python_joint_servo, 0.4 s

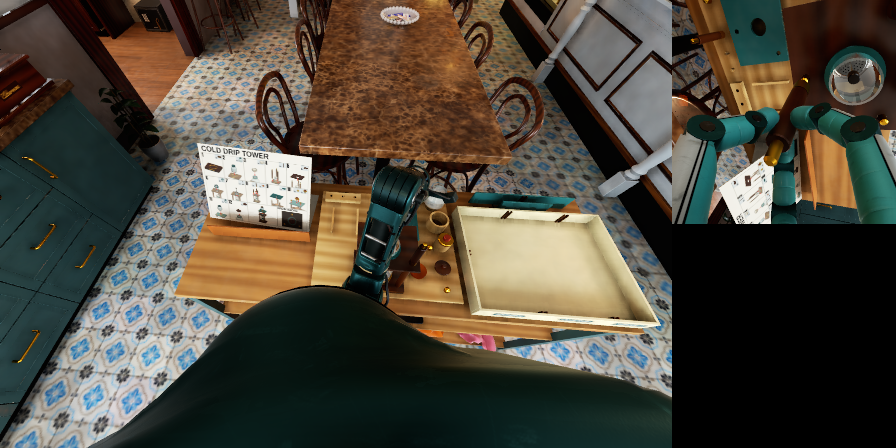R joints 32 24 135 -12 -106 -162, 429 -234 349, 27 -8 -96, -53 82 -21, 13, tips 0 -14 151, 13 8 151, -14 8 151. Torso joints 768. Base. Head -11 59. Camera 97 -13 868, 51 -10 -85, -19 -98 0
arm.servo_j([0.561, 0.411, 2.363, -0.215, -1.853, -2.826])
arm.gripper.move(0.013)
arm.move_thumb(0.000, -0.014, 0.151)
arm.move_index(0.013, 0.008, 0.151)
arm.move_middle(-0.014, 0.008, 0.151)
torso.move(0.768)
base.move(0.000, 0.000, 0.000)
head.move(-0.191, 1.024)

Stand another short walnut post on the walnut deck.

arm.servo_j([0.583, 0.381, 2.350, -0.180, -1.814, -2.803])
arm.gripper.move(0.022)
arm.move_thumb(0.000, 0.013, 0.134)
arm.move_index(-0.020, -0.010, 0.124)
arm.move_middle(0.020, -0.012, 0.122)
